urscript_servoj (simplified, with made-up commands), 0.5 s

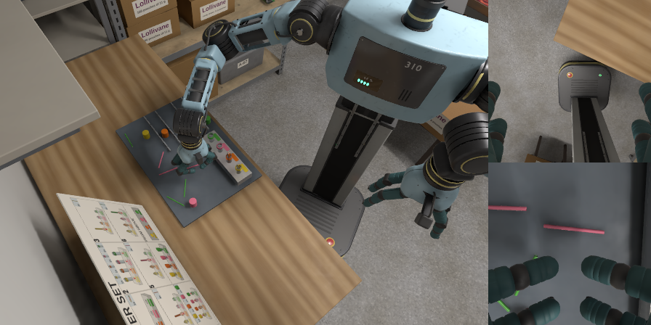R joints 3 61 -13 104 -121 89 50, 403 -401 52, 0 0 -100, -86 52 -1, 15, tips 19 -15 109, 19 16 109, -19 16 109, -19 -15 109. L joints 102 37 -76 102 -76 109 -22, 434 126 371, 0 0 -100, 0 -100 0, 112, tips 19 66 131, 19 -66 131, -19 -66 131, -19 66 131. Torso joints 782. Base. Camera 830 -38 965, -48 -22 -85, -48 88 4
right: servoj([0.0465, 1.0667, -0.2192, 1.8226, -2.1056, 1.5456, 0.8693])
right: rq_move(221)
right: set_thumb([0.019, -0.015, 0.109])
right: set_index([0.019, 0.016, 0.109])
right: set_middle([-0.019, 0.016, 0.109])
right: set_ring([-0.019, -0.015, 0.109])
left: servoj([1.7832, 0.6530, -1.3230, 1.7720, -1.3179, 1.8996, -0.3877])
left: rq_move(0)
left: set_thumb([0.019, 0.066, 0.131])
left: set_index([0.019, -0.066, 0.131])
left: set_middle([-0.019, -0.066, 0.131])
left: set_ring([-0.019, 0.066, 0.131])
set_torso([0.782])
set_base([0.000, 0.000, 0.0000])

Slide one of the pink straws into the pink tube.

right: servoj([-0.0998, 1.2570, -0.2330, 1.9287, -1.9876, 1.3805, 0.0544])
right: rq_move(222)
right: set_middle([-0.019, 0.015, 0.109])
left: servoj([1.7820, 0.6535, -1.3240, 1.7730, -1.3194, 1.8981, -0.3880])
